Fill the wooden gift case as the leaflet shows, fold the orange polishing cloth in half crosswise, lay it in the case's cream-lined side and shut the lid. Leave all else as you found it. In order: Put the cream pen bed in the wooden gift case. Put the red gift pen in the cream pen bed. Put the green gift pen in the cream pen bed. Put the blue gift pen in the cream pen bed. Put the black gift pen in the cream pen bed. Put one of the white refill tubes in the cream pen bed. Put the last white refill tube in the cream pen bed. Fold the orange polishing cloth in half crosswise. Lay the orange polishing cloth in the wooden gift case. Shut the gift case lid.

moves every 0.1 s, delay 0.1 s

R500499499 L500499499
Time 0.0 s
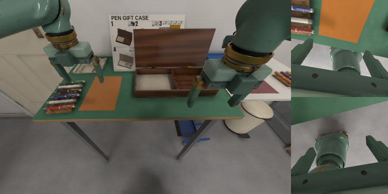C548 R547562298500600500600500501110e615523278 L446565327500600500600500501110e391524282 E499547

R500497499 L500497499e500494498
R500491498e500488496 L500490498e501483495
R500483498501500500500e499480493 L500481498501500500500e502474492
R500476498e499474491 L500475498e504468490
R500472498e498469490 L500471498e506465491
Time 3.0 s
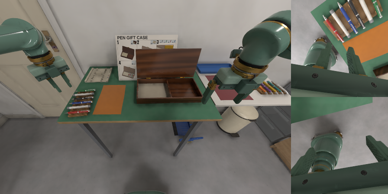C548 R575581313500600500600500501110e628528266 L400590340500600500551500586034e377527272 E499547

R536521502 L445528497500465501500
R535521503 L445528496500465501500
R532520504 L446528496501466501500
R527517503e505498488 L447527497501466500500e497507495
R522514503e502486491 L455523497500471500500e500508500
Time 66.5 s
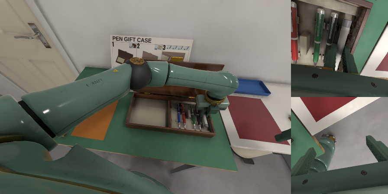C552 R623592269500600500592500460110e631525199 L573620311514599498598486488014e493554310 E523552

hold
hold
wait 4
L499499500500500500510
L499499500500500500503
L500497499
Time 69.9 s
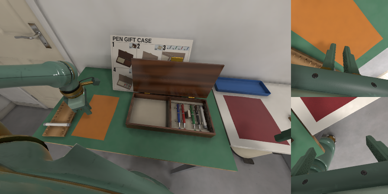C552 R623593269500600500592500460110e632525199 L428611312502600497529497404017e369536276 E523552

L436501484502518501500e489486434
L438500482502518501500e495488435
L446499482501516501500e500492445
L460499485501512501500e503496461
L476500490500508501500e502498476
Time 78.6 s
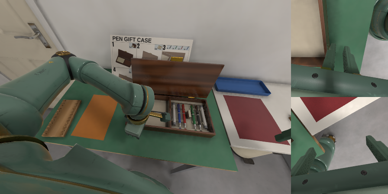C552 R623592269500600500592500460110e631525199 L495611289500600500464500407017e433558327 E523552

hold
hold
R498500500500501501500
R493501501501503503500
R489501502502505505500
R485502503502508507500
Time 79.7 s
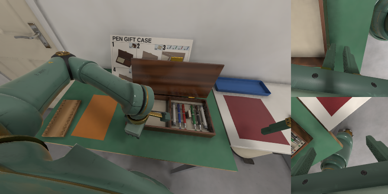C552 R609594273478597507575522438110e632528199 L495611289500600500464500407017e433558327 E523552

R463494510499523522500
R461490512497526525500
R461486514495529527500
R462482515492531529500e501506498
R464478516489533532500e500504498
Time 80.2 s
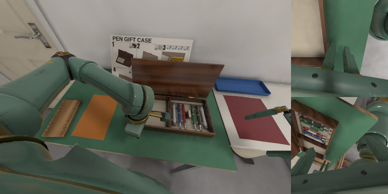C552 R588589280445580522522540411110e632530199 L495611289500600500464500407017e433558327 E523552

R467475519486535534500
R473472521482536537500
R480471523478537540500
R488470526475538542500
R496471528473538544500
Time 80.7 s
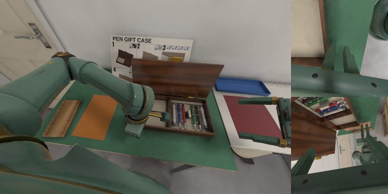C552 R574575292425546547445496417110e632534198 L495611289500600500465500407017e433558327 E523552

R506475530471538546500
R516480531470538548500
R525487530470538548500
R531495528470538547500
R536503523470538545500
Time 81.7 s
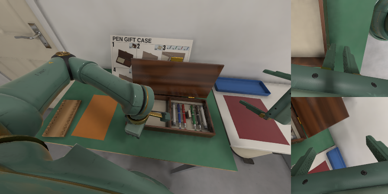C552 R601576314483539590542420543110e632537198 L495611289500600500464500407017e433558327 E523552

R516539477469534534500e500505502
R511538471469533531500
R506535465470531527500
R504527463471530522500
R503520462472527517500e500502503
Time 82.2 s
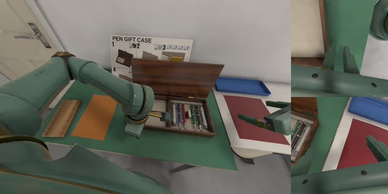C552 R607597297497581559598490519110e632538198 L495611289500600500464500407017e433558327 E523552

R504514464474523512500e500504503
R506507467476519508500e500502504
R507501471479515505500e500501505
R507497475482512503500e501500502
R508494478485510501500e500500504
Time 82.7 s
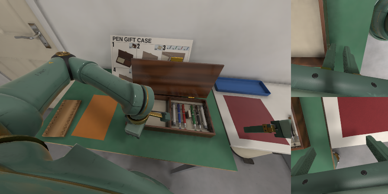C552 R610600280497597523599506484110e633539199 L495611289500600500465500407017e433558327 E523552

R509492482487508500500e501499501
R509492484489506500500e500500503
R508491487491505499500e500500503
R507492490493504499500e500499502
R505493492494502499500e500500503
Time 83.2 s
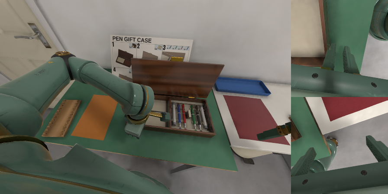C552 R614596273499600506596503473110e633539199 L495611289500600500464500407017e433558327 E523552

R504494493495501499500
R503496495497501499500
R502497497
hold
hold
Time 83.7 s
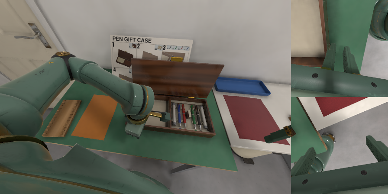C552 R616594270500600500596500471110e633539200 L495611289500600500464500407017e433558327 E523552

hold
R488502500500495500460
R475504501500489500460
R459507503500481500460
R446509504500475500460
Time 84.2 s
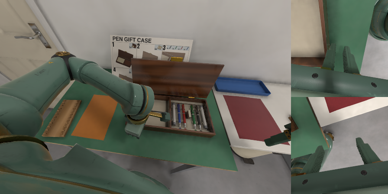C552 R603596271500600500600500492035e633540204 L495611289500600500464500407017e433558327 E523552

R440511504500472500478
R438511504500471501500
R438511504500471501500
R438511504500471500500
R438511505500471500500
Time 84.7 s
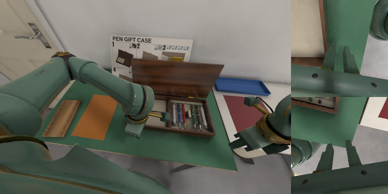C552 R569603274501600500589499545027e628545229 L495611289500600500464500407017e433558327 E523552

R437511505500471501500
R438511504500471501500
R438510504500471501500e459518553
R439510505500471501500
R442510505500473501500
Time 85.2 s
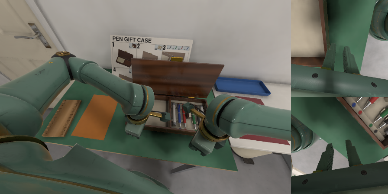C552 R539608277500600499557500582027e609553259 L495611289500600500465500407017e433558327 E523552

R454508503500478501500
R468505502501485501500
R483502501501492501500
hold
hold
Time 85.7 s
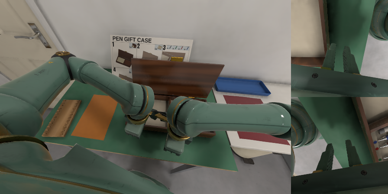C552 R524611278500600500535500594027e596556268 L495611289500600500464500407017e433558327 E523552

hold
R500500500 B500502501
B498508504
B496516508
B494524513
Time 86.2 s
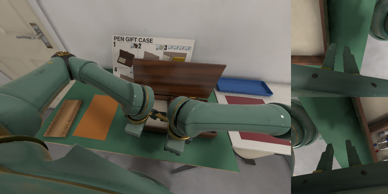C552 R524611278499600500535501594027e595556268 L495611289500600500465500406017e432558327 E523552

B493532517
B491539519
B490543522
B489546524
B488548525
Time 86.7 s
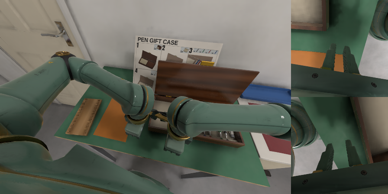C552 R524611278499600500535501593027e596556268 L495611289500600500465500407017e433558327 E523552

B488549525
B488548524
B489545523
B491540521
B492534517
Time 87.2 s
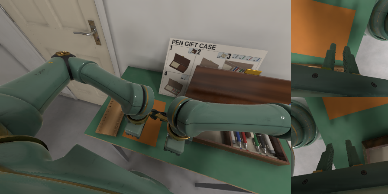C552 R524611278500600500536500593027e596556268 L495611289500600500464500407017e433558327 E523552

B493527513
B496519510
B498510506
R502500500500500500500
hold
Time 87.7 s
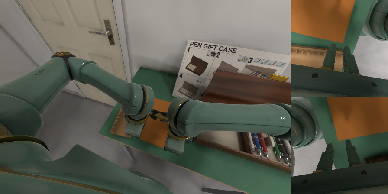C552 R524611278500600500536500593027e596556268 L495611289500600500464500407017e433558327 E523552

hold
hold
R500513500 L499513498500500500510
R500527500 L499526497
R500532500 L499531497
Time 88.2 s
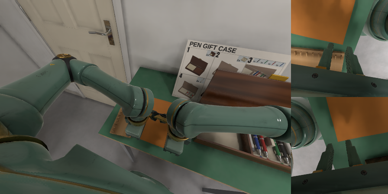C552 R524617278500600499536501593027e595561267 L495616289500600500465500407027e432562326 E523552

R500529500 L498530497
R500524499501501500500 L499524498
R500517499e499516493 L500517499
R501509500e500510495 L500509500
hold
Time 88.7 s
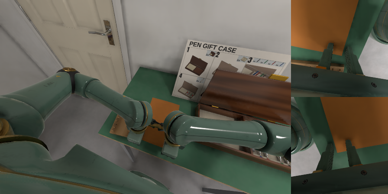C552 R524628278500600500536500593027e595570264 L495627288500600500465500407027e430570322 E523552

hold
R500502500500500500493 L500503500500500500493
R500503500
R500503498499500500493 L499503498499501501493
hold
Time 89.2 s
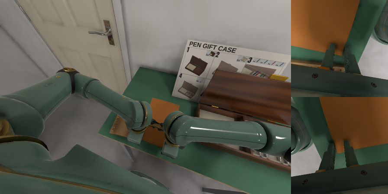C552 R525628279501600501536499593015e595570263 L495627289500600502464502407015e430570322 E523552

R499503497499500501494 L499503497498500500494
hold
R499502496498500500497 L498503496499500501497
L498503496499500501500
R499503497499500501497 L499503496498500500497
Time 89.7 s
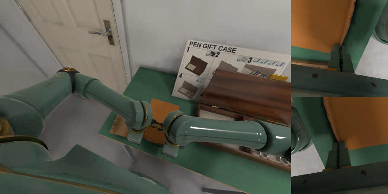C552 R525628279501600501536499593003e595569264 L495627289500600502464502407004e430570322 E523552

hold
hold
R500492502499500500504 L501492501
R502481508 L504481507
R507472519 L508472519500500500504e503480508
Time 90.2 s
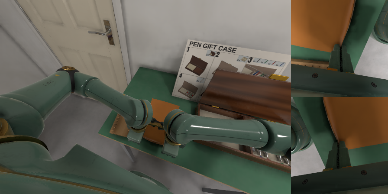C552 R525624280500600500536500593002e595566265 L496623290501600500464500407003e431567324 E523552

R510468528 L511468528e503477508
R512467534 L513467533
R513469537 L514469536
R515475540e500485504 L515475540
R516483542e497493504 L515483542500500500500
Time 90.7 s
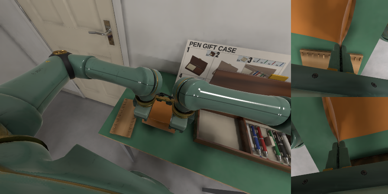C552 R532608299500600500536500593002e597554268 L503607309500600500464500407003e433555328 E523552

R516497542e494502504 L515497542
R515510542e490511503 L515511541
R514520539 L514521539
R513526536 L513526536
R511528532 L511528531501500500500
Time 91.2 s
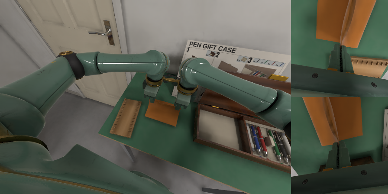C552 R541614321500600499536501593002e591559270 L511613330500600499464499407003e439560327 E523552

R510527528 L510527527
R508524521 L508523520
R505520513 L505519513
R502511506 L502512506
R500504501
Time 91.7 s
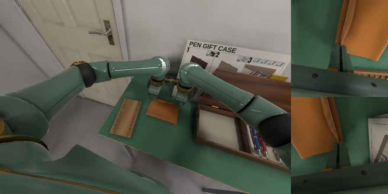C552 R545625331500600499536500593002e584565271 L515624340500600500464500407003e444566325 E523552

hold
hold
hold
hold
R500500501500500500516 L500500501500500500516
R501500503 L501500503
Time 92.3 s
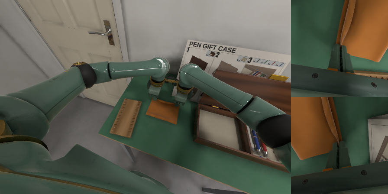C552 R544625331500600500536500593019e584566271 L515625341500600500464500407008e444566325 E523552

R502499506 L503500506
R503497508 L504497509
R503490507 L503488507
R501483502 L500479499
R495479486 L494478482
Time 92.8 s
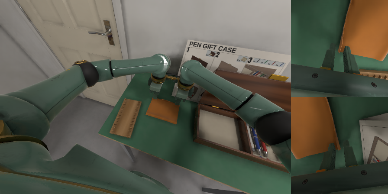C552 R546621334500600500536500593018e583563272 L516620343500600500464500407019e445563326 E523552

R489480469 L487483466
R484486456 L484488456
R482493450 L482493452e481499499
R484496455 L484496458
R488497465 L488498467
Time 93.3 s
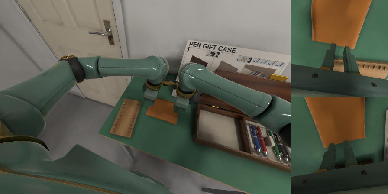C552 R538615313500600501536499593018e594561268 L508614322501600501464501407019e435561327 E523552

R493498480 L493499481
hold
hold
hold
R500500499
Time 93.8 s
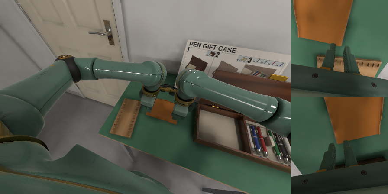C552 R536614308500600500536500593018e595560267 L506614318500600500464500407019e434560326 E523552

hold
R499500499
hold
hold
R500499499
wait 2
R500511499500499500510 L500511500500499500510
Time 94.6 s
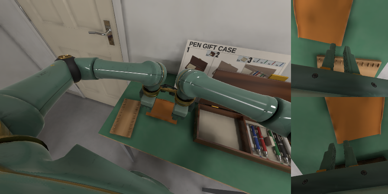C552 R536614308500600500536500593018e595560267 L506614318500600500464500407019e434560326 E523552

R501522498 L499522500
R501525498 L499525499
R501523498 L500523499
R500519498 L500519499
R500514499 L499514500
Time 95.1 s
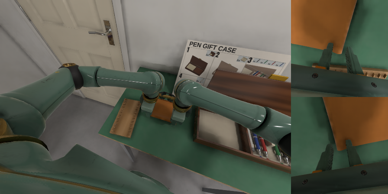C552 R536626307500600500535500594028e594568265 L506626318500600500465500406029e434568324 E523552

R500508500 L499507500
hold
L500503500
hold
R500502499500500501493 L499503500500500500493
R500503500
